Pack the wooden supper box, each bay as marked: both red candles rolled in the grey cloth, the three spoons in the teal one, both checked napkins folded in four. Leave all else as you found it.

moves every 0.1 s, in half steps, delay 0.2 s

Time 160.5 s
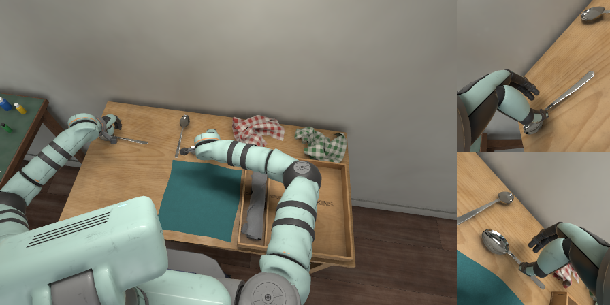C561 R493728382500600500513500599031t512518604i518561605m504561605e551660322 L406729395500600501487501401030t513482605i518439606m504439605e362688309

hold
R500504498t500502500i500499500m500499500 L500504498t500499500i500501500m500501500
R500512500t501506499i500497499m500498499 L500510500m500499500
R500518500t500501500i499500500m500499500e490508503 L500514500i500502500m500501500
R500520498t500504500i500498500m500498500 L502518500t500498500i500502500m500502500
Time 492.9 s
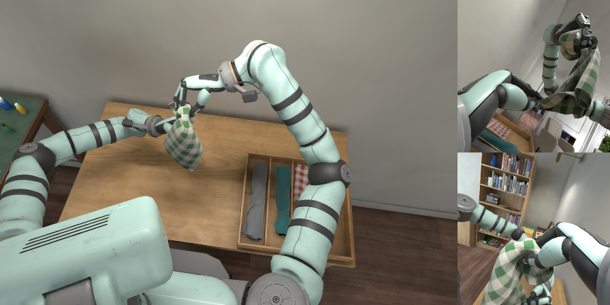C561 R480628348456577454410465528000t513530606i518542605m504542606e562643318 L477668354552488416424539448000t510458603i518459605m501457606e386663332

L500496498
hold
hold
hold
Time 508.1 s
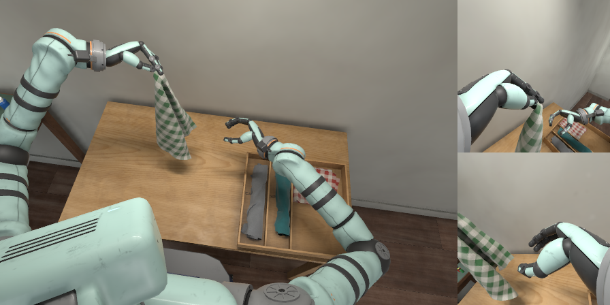C561 R506680368407536510511501599036t513515604i518563605m503564605e587672280 L464626373576553462448514416000t510455602i518459605m501457606e377653330

R492506501500498502500t500501500i500499500m500500501 L500496498500520500500
R492506501500498502500t500504500i500497500m500499500 L500496498500520500500
R494506501502498504500t500501500i500499500 L500496498500520500500
R494504499 L500498498500518500500
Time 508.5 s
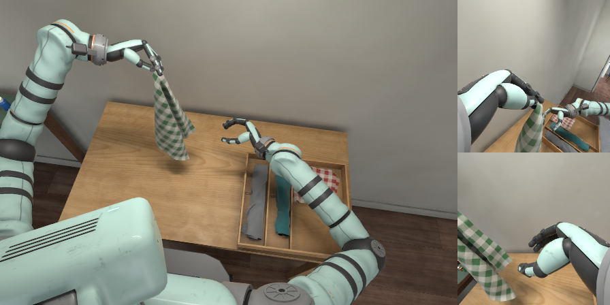C561 R505682369406534509510501600034t513516605i518562605m503563606e585673281 L464626373569552450435514425000t510455602i518459605m501457606e381652332

R496504500500498502500m500499500 L500498498500518500500
R496504500500498502500m500499500 L500496498500520500500
R496502500500498502500 L500498498500518500500
R498500500500498502500 L500498498500512500500
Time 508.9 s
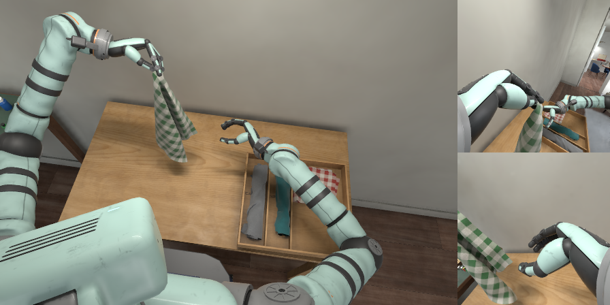C561 R504684369406532508508500600032t513517605i518562605m503562605e584674281 L464626373561552440425514435000t510455602i518459605m501457606e386649335

R498496498
hold
hold
L498496496
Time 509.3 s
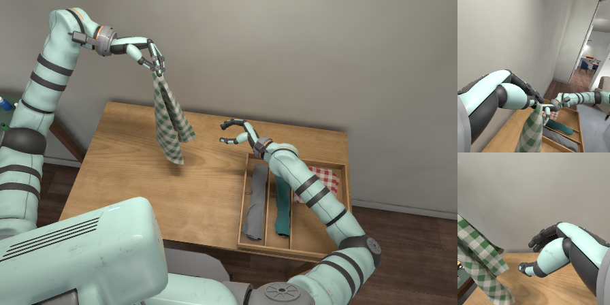C561 R503684370405531507507500600032t513517605i518562605m503562605e584674282 L464627373558552437422514440000t510455602i518459605m501457606e387648335

hold
hold
hold
hold
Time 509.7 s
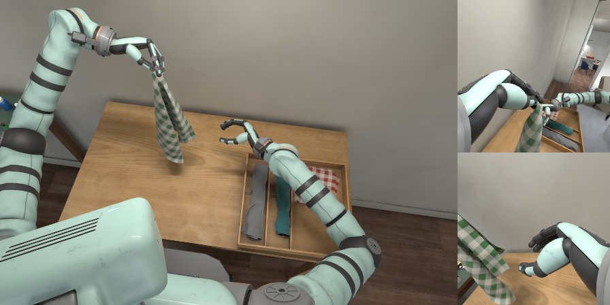C561 R503684369405531507507500600032t513517605i518562605m503562605e584674282 L464626373558552437422514439000t510455602i518459605m501457606e387648335

hold
hold
hold
hold
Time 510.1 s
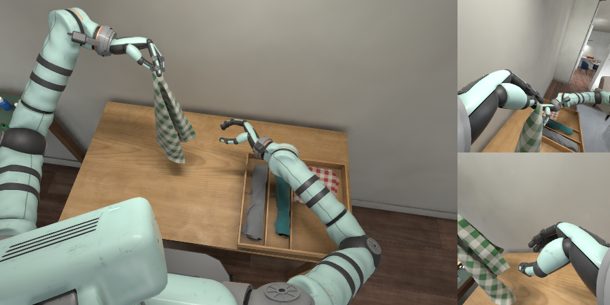C561 R503684369405531507507500600032t513517605i518562605m503562605e584674282 L464626373558552437422514439000t510455602i518459605m501457606e387648335

hold
hold
hold
hold
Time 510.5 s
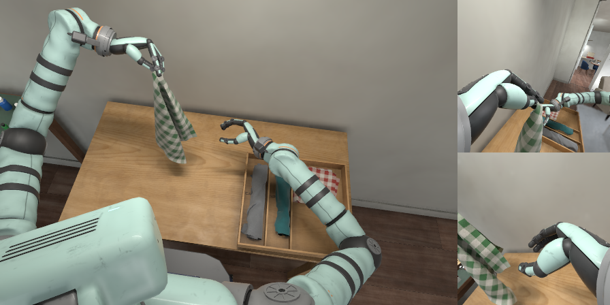C561 R503684369405531507507500600032t513517605i518562605m503562605e584674282 L464626373558552437422514439000t510455602i518459605m501457606e387648335

hold
hold
hold
hold
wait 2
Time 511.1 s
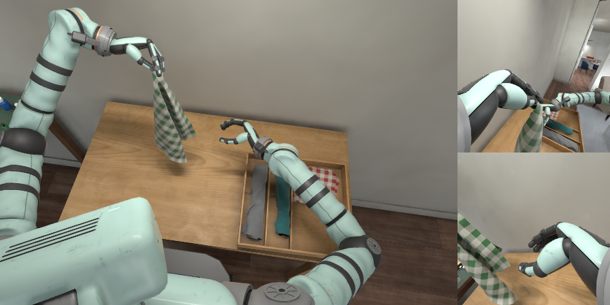C561 R503684369405531507507500600032t513517605i518562605m503562605e584674282 L464626373558552437422514439000t510455602i518459605m501457606e387648335

hold
hold
hold
hold
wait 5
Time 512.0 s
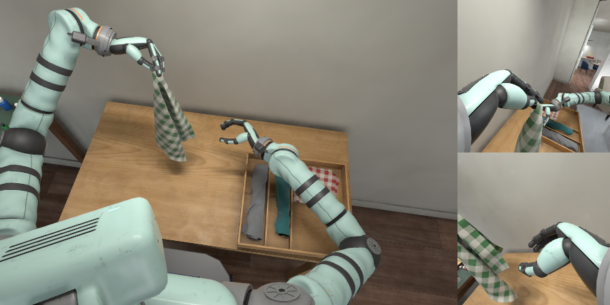C561 R503684369405531507507500600032t513517605i518562605m503562605e584674282 L464626373558552437422514439000t510455602i518459605m501457606e387648335

hold
hold
hold
hold
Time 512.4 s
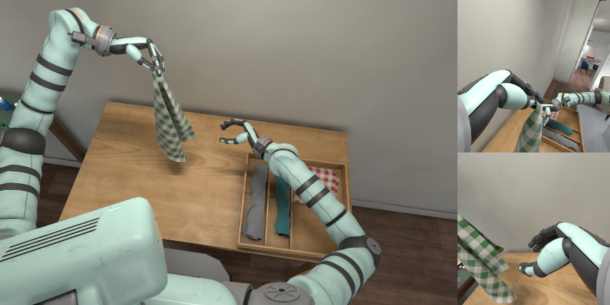C561 R503684369405531507507500600032t513517605i518562605m503562605e584674282 L464626373558552437422514439000t510455602i518459605m501457606e387648335

hold
hold
hold
hold
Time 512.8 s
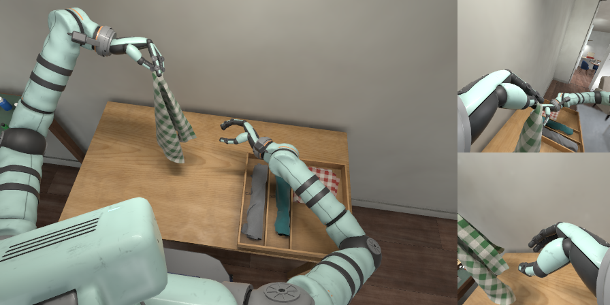C561 R503684369405531507507500600032t513517605i518562605m503562605e584674282 L464626373558552437422514439000t510455602i518459605m501457606e387648335

hold
hold
hold
hold
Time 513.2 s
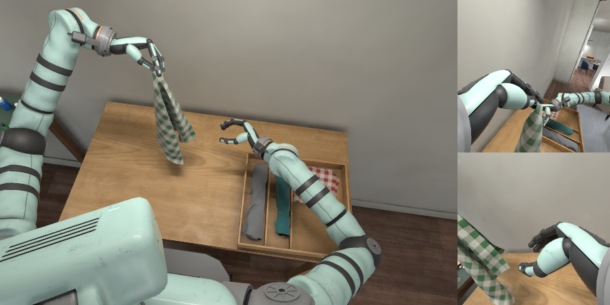C561 R503684369405531507507500600032t513517605i518562605m503562605e584674282 L464626373558552437422514439000t510455602i518459605m501457606e387648335

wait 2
R492502501500490500500
R484504505500480502500
R477504508500478504500
R475506510500478502500t500501500
R471506509500478502500i500499500m500499500
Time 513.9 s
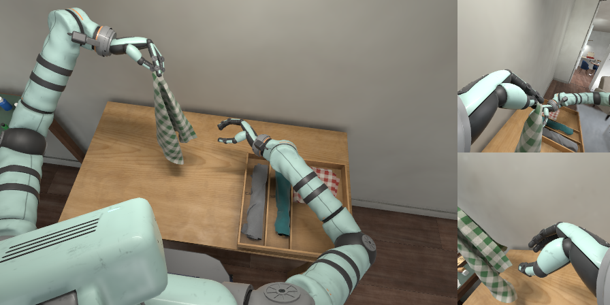C561 R501685370405530495496501600032t513517605i518562605m503562605e580676285 L464626373558552437422514439000t510455602i518459605m501457606e387648335

R469508509500478502500m500499500
R469508509500478502500
R471508509500478502500
R473506508500478502500
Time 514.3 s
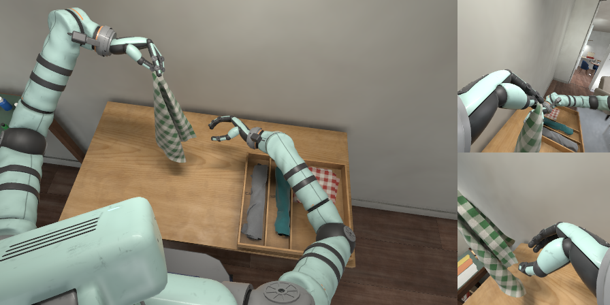C561 R494688373406528479478501598031t513518605i518561605m503561605e571680292 L464626373558552437422514439000t510455602i518459605m501457606e387648335

R476506504500480502500t500501500
R476504500500488502500m500499500
R478502496m500499500
R480502494t500505499i500497499
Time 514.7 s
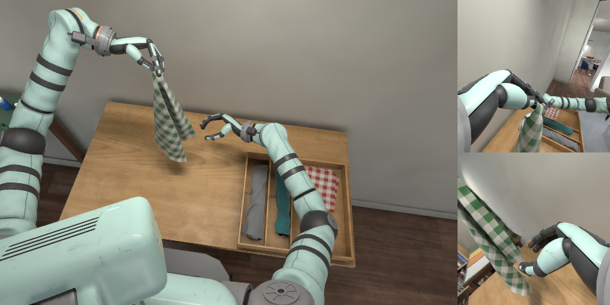C561 R488690374410526466464500593030t513518605i518561605m503561605e563680298 L464626373558552437422514439000t510455602i518459605m501457606e387648335

R481502490t500501500i500500501
R481502488t500504500i500498500m500499500
R483502488t500499500i500499500
R485502491i500499500
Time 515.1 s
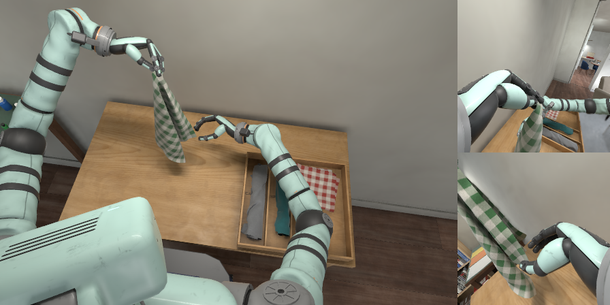C561 R485691373410526466464500593027t513520604i518560605m503560605e561681298 L464626373558552437422514439000t510455602i518459605m501457606e387648335

R487502489m500499500
R489500491
R491498493
R495498493
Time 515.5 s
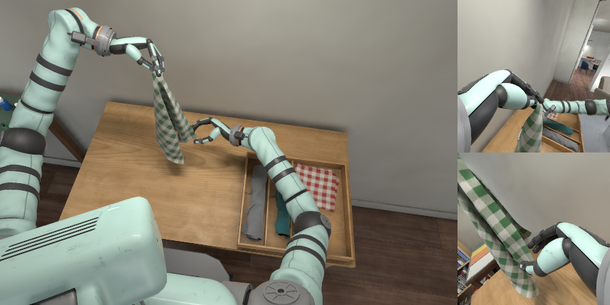C561 R481692371410526466465500594027t513520604i518559606m504559605e560683298 L464626373558552437422514439000t510455602i518459605m501457606e387648335

hold
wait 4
R502496498
hold
hold
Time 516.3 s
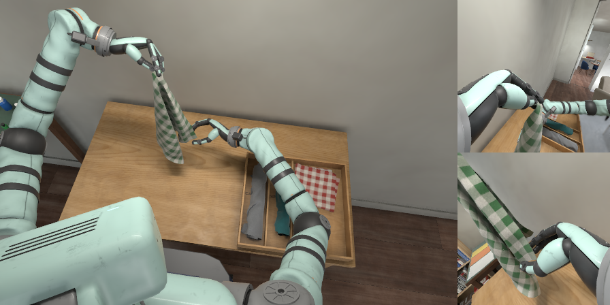C561 R480692370410526466465501594026t513520604i518559606m504559605e560683298 L464626373558552437422514439000t510455602i518459605m501457606e387648335

hold
hold
hold
hold
hold
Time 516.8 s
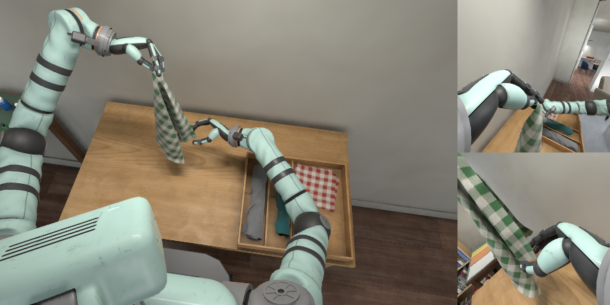C561 R480692371410526466465500594026t513520604i518559606m504559605e560683298 L464626373558552437422514439000t510455602i518459605m501457606e387648335

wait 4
Rt500504500i500494499m500495500
hold
Ri500494500m500495500
Rt500504500i500496500m500495500
Ri500496500m500495500
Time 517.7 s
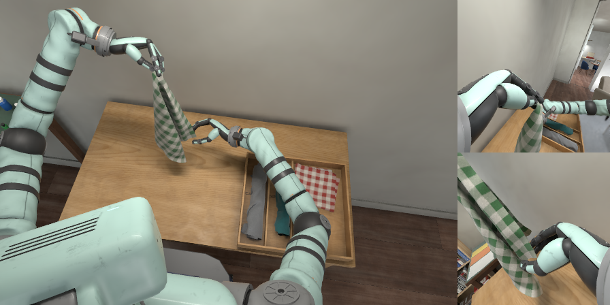C561 R480692370410526466465500594019t513523604i518554605m504555605e560683298 L464626373558552437422514439000t510455602i518459605m501457606e387648335

Rt500503500i500495500m500495500
Rt500503500i500496500m500495500
Rt500504500i500496500m500495500
Ri500495500m500495500
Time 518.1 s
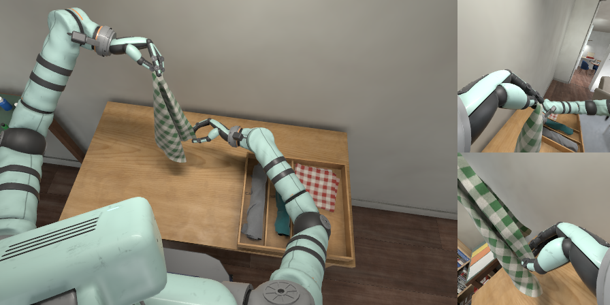C561 R480692370410526466465500594010t513526604i518549605m504549605e560683298 L464626373558552437422514439000t510455602i518459605m501457606e387648335

Rt500504500i500495500m500495500
Rt500504500i500495500
Rt500504500i500495499m500495500
Rt499504501i500495499m500495500
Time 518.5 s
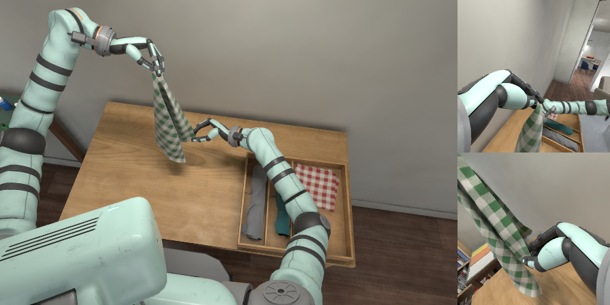C561 R480692370410526466465500594001t513530604i518544606m504543605e560683298 L464626373558552437422514439000t510455602i518459605m501457606e387648335

Rt500505500
Rt500507499
Rt500508499i500498499
Rt501515495i499492497m501495497
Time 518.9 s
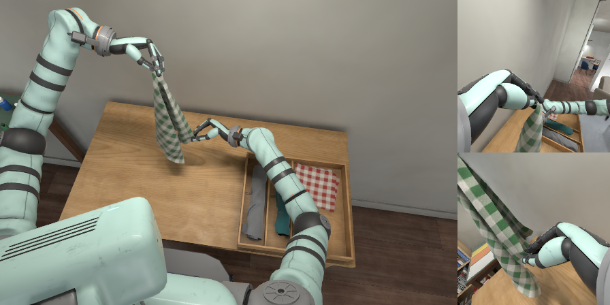C561 R480692370410526466465500594000t512531606i518541605m503539606e560683298 L464626373558552437422514439000t510455602i518459605m501457606e387648335

Rt503526489i497485493m501491495
Rt505534482i496479489m501488493
hold
Rt505532483i496482490
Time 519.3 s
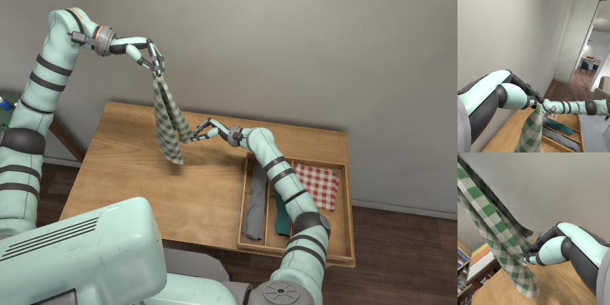C561 R480692371410526466465500594000t512534605i519539604m504539606e560683298 L464626373558552437422514439000t510455602i518459605m501457606e387648335

hold
hold
hold
Rm501488492
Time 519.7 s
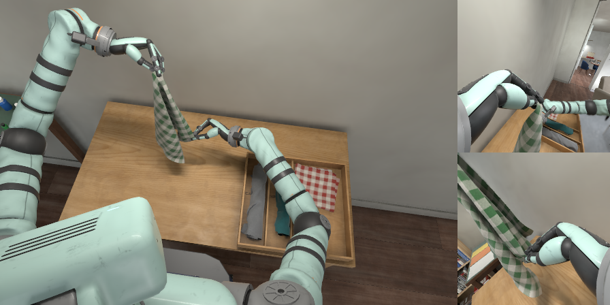C561 R480692371410526466465500594000t511535605i518537604m503539606e560683298 L464627373558552437422514439000t510455602i518459605m501457606e387649335

hold
hold
hold
hold
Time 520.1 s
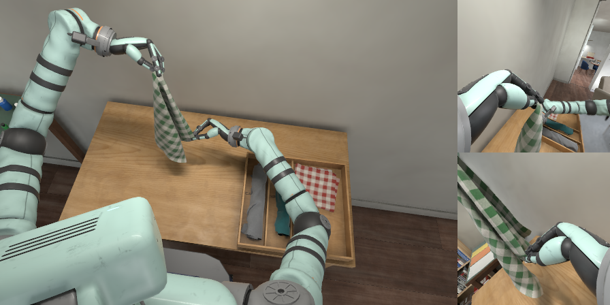C561 R480692371410526466465501594000t511536605i518537604m504540607e560683298 L464627373558552437422514439000t510455602i518459605m501457606e387649335

hold
hold
hold
hold
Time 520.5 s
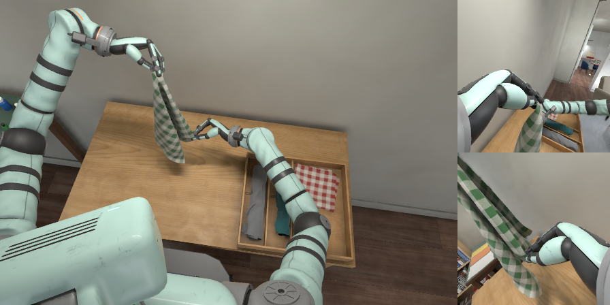C561 R480692371410526466465501594000t510536605i518537604m504540607e560683298 L464627373558552437422514439000t510455602i518459605m501457606e387649335

hold
hold
L500496498
hold
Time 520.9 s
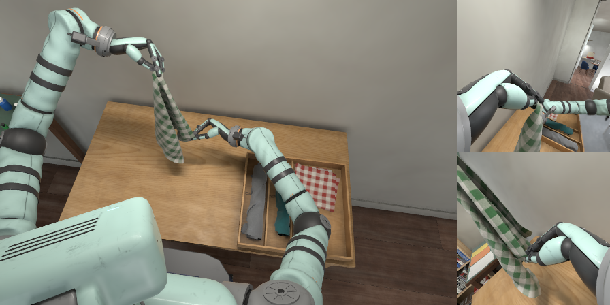C561 R481692371410526466465500594000t510537604i518537604m504541607e561683298 L464627373558552437422514439000t510455602i518459605m501457606e387649335

hold
Rt507529484
hold
hold
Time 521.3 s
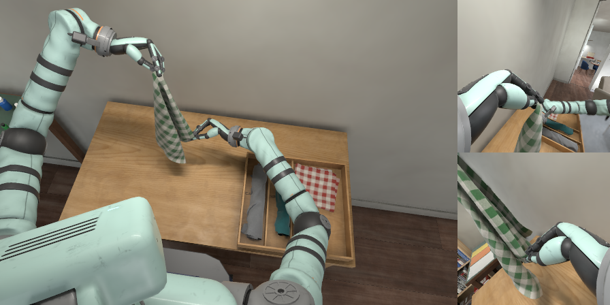C561 R480692371410526466465501594000t509537604i518537604m504542607e560683298 L464627373558552437422514439000t510455602i518459605m501457606e387649335

hold
hold
hold
hold
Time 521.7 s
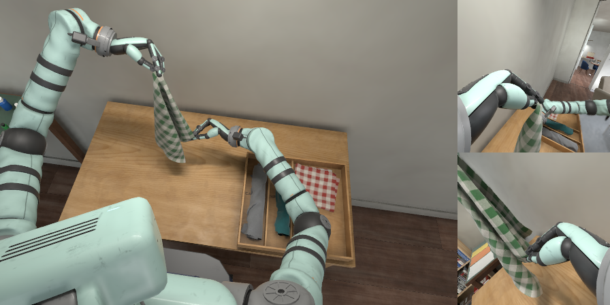C561 R481692371410526466465501594000t509538604i518537604m504542607e561683298 L464627373558552437422514439000t510455602i518459605m501457606e387649335

hold
hold
hold
hold
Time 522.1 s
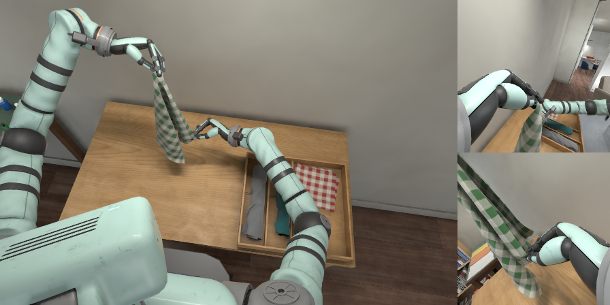C561 R480692370410526466465501594000t509538604i518537604m504542607e560683298 L464627373558552437422514439000t510455602i518459605m501457606e387649335

hold
hold
hold
hold
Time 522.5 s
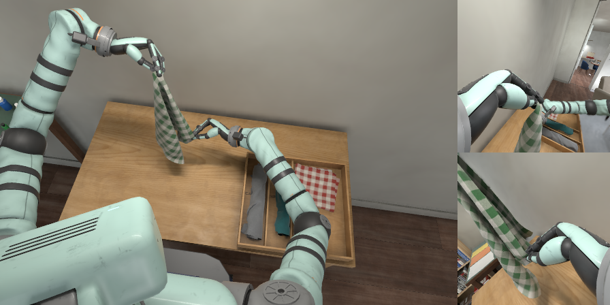C561 R480692371410526466465501594000t509538604i518538604m504542607e560683298 L464627373558552437422514439000t510455602i518459605m501457606e387649335

hold
hold
hold
hold
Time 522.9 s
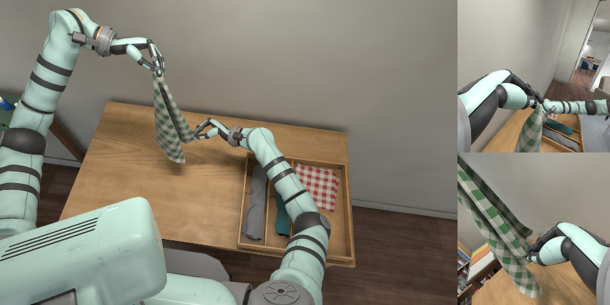C561 R480692371410526466465501594000t509538604i518537604m504542607e560683298 L464627373558552437422514439000t510455602i518459605m501457606e387649335

hold
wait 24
R504492498503502492500 L496496500504498504500
R510486499503504484500 L490498501507494509500
R514482499504504482500 L488498501507494511500
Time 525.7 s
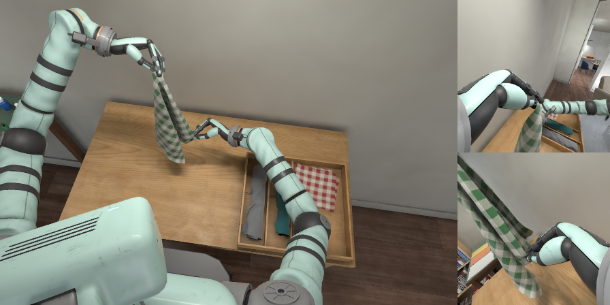C561 R481691371410528466465501594000t509538604i518537604m504542607e561682298 L464627373557554438422513439000t510455602i518459605m501457606e387648335

R516478499503504484500 L486500501507496511500
R516476499503504484500 L486502503507496511500
R516474499504504482500 L484504503507494511500
R518474500504504482500 L484504503509494511500
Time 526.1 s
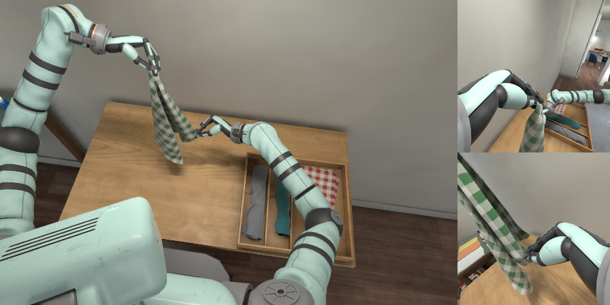C561 R484688371413539470468503595000t509538604i518537604m504542607e566677299 L461627374556560443423511437000t510455602i518459605m501457606e385646335

R520472500503504484500 L484504505509496511500
R518472500503504484500 L484504503507496511500
R518474500502504482500 L484504503507494513500
R518472500504504480500 L484506503509494513500
